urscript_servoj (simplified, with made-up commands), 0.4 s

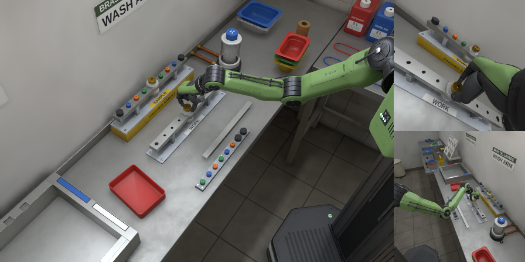R joints 32 24 75 -77 34, 622 -406 95, 0 0 -100, 74 -67 0, 19, tips 18 23 124, 15 69 125, 6 45 69, -10 42 61. Torso joints 776. Base. Camera 736 567 1183, -10 -61 -79, -99 14 1
servoj([0.5546, 0.4141, 1.3050, -1.3480, 0.6021])
rq_move(205)
set_thumb([0.018, 0.023, 0.124])
set_index([0.015, 0.069, 0.125])
set_middle([0.006, 0.045, 0.069])
set_ring([-0.010, 0.042, 0.061])
set_torso([0.776])
set_base([0.000, 0.000, 0.0000])

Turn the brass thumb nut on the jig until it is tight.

servoj([0.5555, 0.4144, 1.3041, -1.3487, 0.6023])
rq_move(221)
set_thumb([-0.003, 0.029, 0.124])
set_index([0.034, 0.064, 0.126])
set_middle([0.006, 0.045, 0.068])
set_base([0.000, 0.000, -0.0001])
